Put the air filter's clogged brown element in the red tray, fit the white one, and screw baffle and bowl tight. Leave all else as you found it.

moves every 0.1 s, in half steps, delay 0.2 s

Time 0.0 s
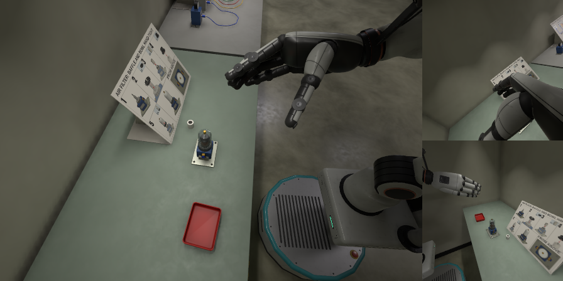C558 R527573324432546444439506579136t521485675i530648677m506649678r482650673l460647646e686569298

hold
R500494500
R500482500e500482500
R500464500e500464500
R500452503e500456500
R502448501e497458500
R500454500e499458502
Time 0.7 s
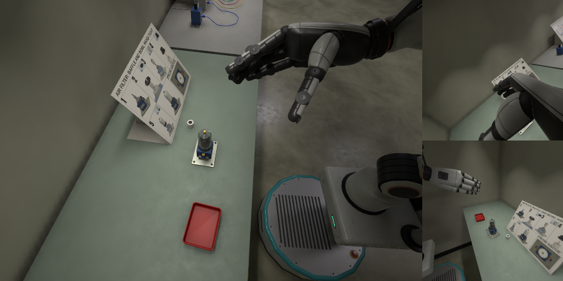C558 R527568323431546444439506579136t521485675i530648677m506649678r482650673l460647646e686566298

R500460500e500458500
R499462502e500458500
R502466501e501460498
R502482501e503474500
R500496500
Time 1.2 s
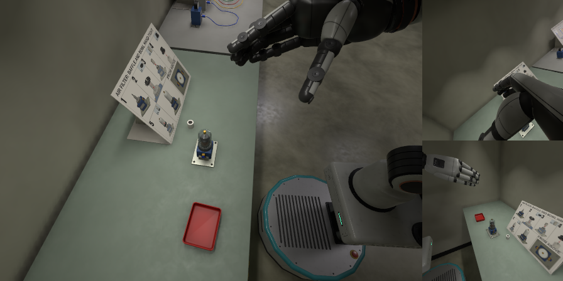C558 R527555324432546444439506579136t521485675i530648677m506649678r482650673l460647646e686554298

hold
hold
hold
hold
B507499500
B520496500
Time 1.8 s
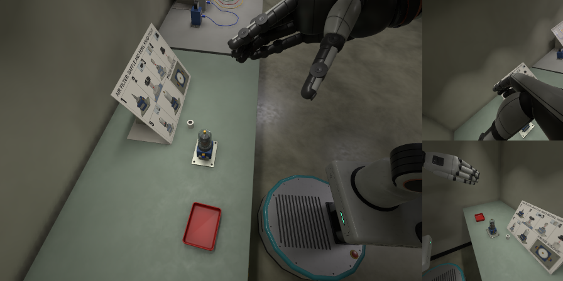C558 R527554324432546444439506579136t521485675i530648677m506649678r482650673l460647646e686551298

B536492500
B546489501
B549489501
B545490501
B534493500
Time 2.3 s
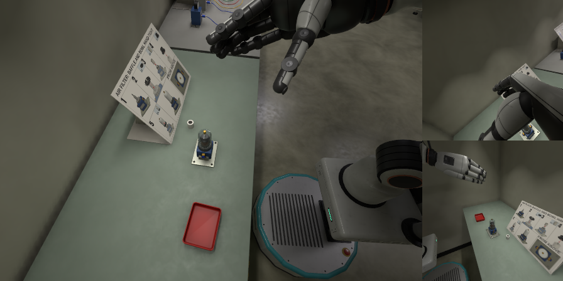C558 R514554327431546444439506579136t521484675i530648677m506649678r482650673l460647646e673551302

B519496500
hold
hold
hold
hold
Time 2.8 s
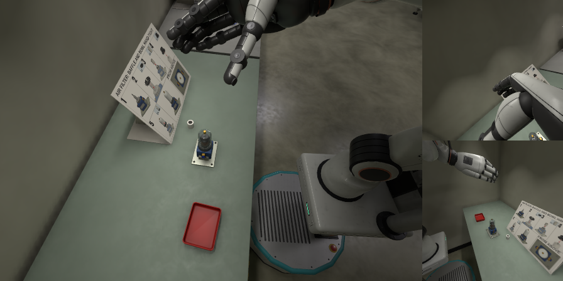C558 R498554331432546443439506579136t521484675i530648677m506649678r482650673l460647646e658551306

hold
hold
hold
hold
Ri501500500r500489502l500498501
Ri502500500m502500500r500447494l502472509
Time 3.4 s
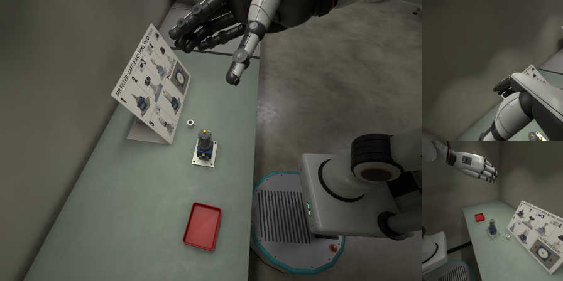C558 R499554331432546443439506579136t521484675i530648677m506649678r482650673l460647646e658551306

Ri503500500m503500500r502413457l508428497
Rr504428428l510414458
Rr502469434l506446433
Rr501496467l502483450
Rl500501478
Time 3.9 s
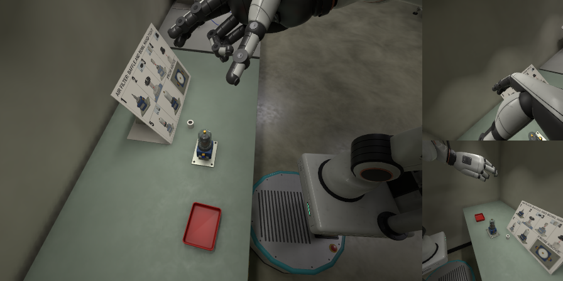C558 R499554331432546443439506579136t521484675i533648677m508649678r485557614l469558623e658551306

Rr500500497
R500510503501504498500t500505501i501492501m500494500l501502496
R499530507504510495500t500511501i501486501m500489500l501501498
R500544510506516492500t500512501i500487500m500488500
R500548510509520489500t500513500i500489500m500488500
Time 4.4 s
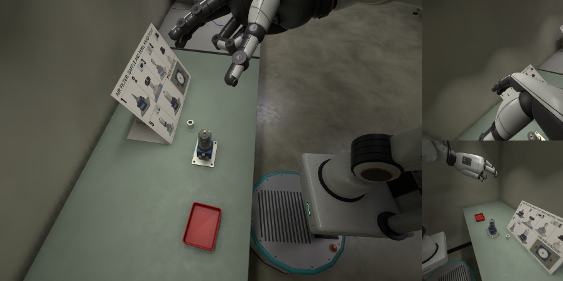C558 R499556332431547445441506580135t522488676i534642678m509645678r485557594l470555585e659551306

R501544508509522486500t500512500i500488500m500488500
R499540507509524486500t500512500i500488500m500488500
R499536507509524486500t500513500i500488500m500488500
R498536506507526485500t500512500i500488500m500488500
R498538506507530482500t500511500i500495500m500488500
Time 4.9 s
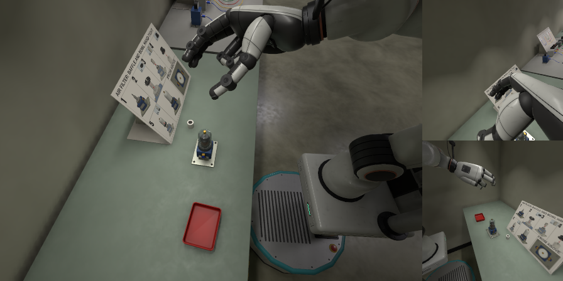C558 R499567334428557461456506590097t522506677i534623678m508627678r485557594l470555585e662552311

R496544507509536476500t500503500i500496500m500495500
R494546508509540474500t500503500i500498500m500496500
R492548509507544472500t500499500i500499500m500499500
R492548509504546473500t500508499i500496499m500495499r500500498l500500498
R492550506501546470500t500502500i500499500m501499500r501500500l501500500
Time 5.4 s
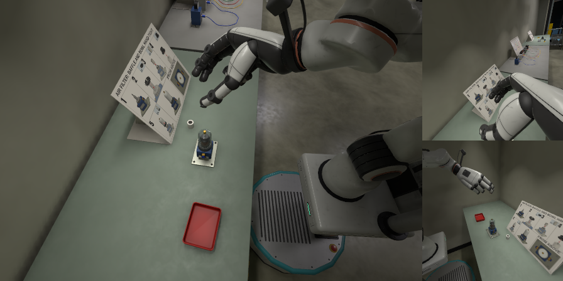C558 R498579338431571487486505599072t522519677i534612678m508613678r485557594l470555585e653548320

R491548508499546470500t500506500i500497500m500497500r500500499l501500499
R490548510496544471500t500498500i500501500m500502500r500500501l500500501
R491550511493544471500
R493552512490546471500i500502500m500502500
R491552514488546474500l501500500
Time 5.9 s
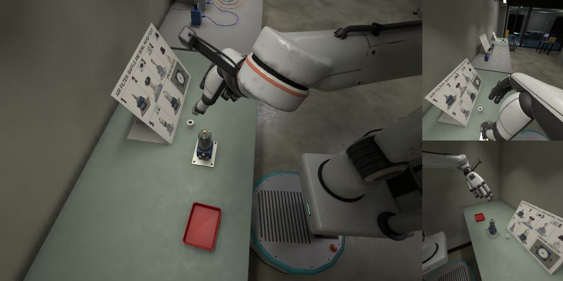C558 R497594342455588514534503594065t522524676i534610678m509610678r486557593l470555584e624543318

R492554516486546476500
R493558518483546476500
R493560518482544478500
R493566521479546478500
R494574523478544482500
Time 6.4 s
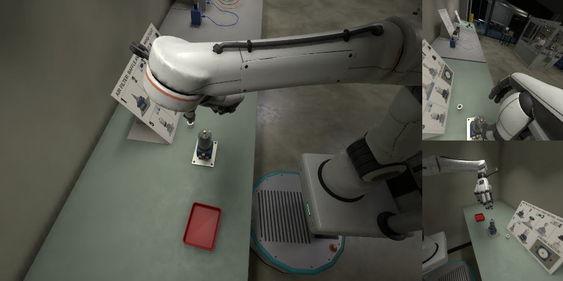C558 R496610346483597515571501571068t522522676i534611678m509612678r486557594l470555585e593549316

R494576526479540485500
R497566523482530490500
R500546516488518495500
R502522507
hold
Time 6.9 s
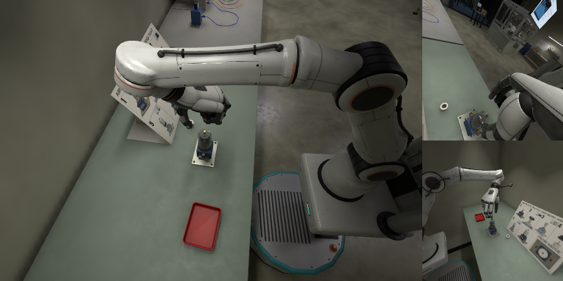C558 R495628351500600501591500542068t522522676i534611678m509612678r486557594l470555585e571562322

R503498500500500500500
hold
hold
R504514495500514500500t500504500i500496500m500496500
R508532491500530500500t500507500i500497500m500497500r500500499l500500499
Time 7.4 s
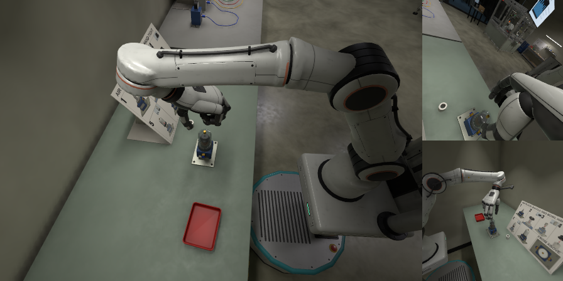C558 R496630351500600500592500540068t522522676i534611678m509612678r486557594l470555585e570563324

R510550488500544500500t500501500i500499500m500499500r500499500l501500500
R511556486500548500500t500504500i500498500m500498500r500500499l500500499
R509562492500532500500t501513498i499493499m500493498r500501497l500501497
R504564498t500502500i500499500m500499500r500501500l500500501
R503552500499502502500t499495501r500500502
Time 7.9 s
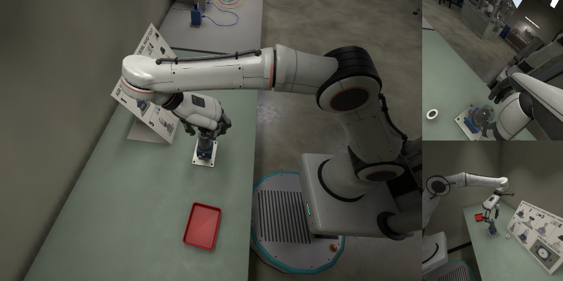C558 R497642348501600501600499509058t522527676i534607678m509608678r486557593l470555584e566566326

R504534501t499492501
R504514501
R502502501t500499500
hold
hold
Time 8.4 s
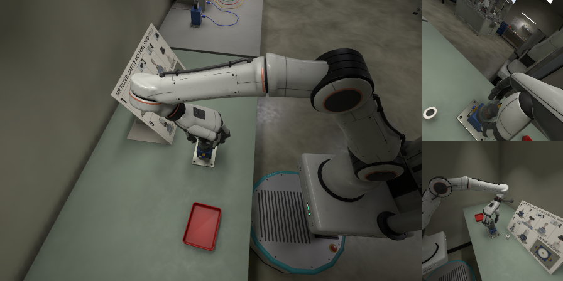C558 R497653348500600501600500506060t521525676i534607678m509607678r486557594l470555585e565568327

hold
hold
R503496500
R504496501
hold
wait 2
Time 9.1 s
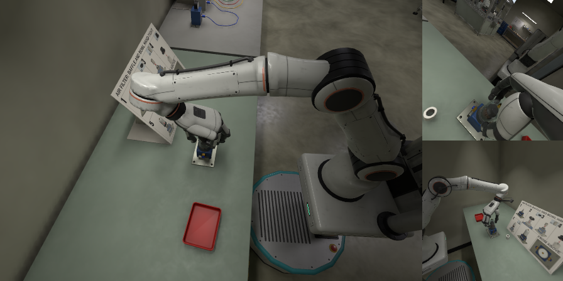C558 R497652348500600500600500506060t521525677i534607678m509607678r486557594l470555585e565568327

R500498500500498500500t500506500i500495500m500495500
R498496499500494500500t500512500i500489500m500489500
R498496499500494500500t500512500i500489500m500489500
R500496500500494500500t500511500i500489500m500489500
Rt501507498i500499499m500498499r500500498l500500498
R502498501500492500500t502520494i499493497m500492496r500500496l501500496
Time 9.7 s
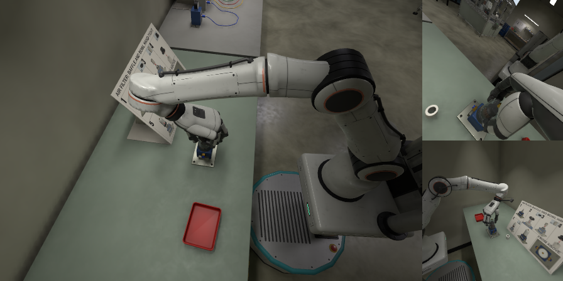C558 R497652348500600500600500510042t521534677i534598678m509598678r486557594l470555585e565568326

R502500501500478500500t503534488i498486495m500486493r500500496
R504498501499460502500t502534489i498485496m500485494r500500496l501501496
R503496503499430502500t500535489i498482496m500483494r500500496l501501496
R503496505502404501500t497535489r500500496
R505496504502392501500r500501496l501501497
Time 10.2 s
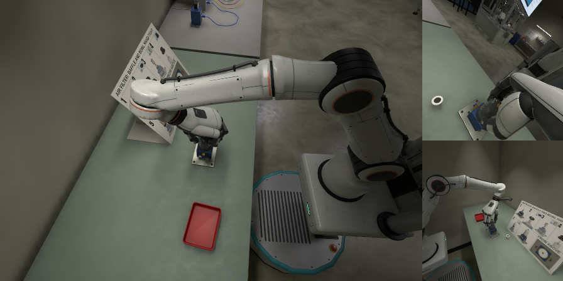C558 R497652348500600499595500532039t526536676i534597677m508597677r486557589l470556580e567566324

R503496503502390501500r500501496l500501497
R505498504502392501500
R505498504502392501500r499501496l500501497
R506498505500396500500
R506498505500402500500
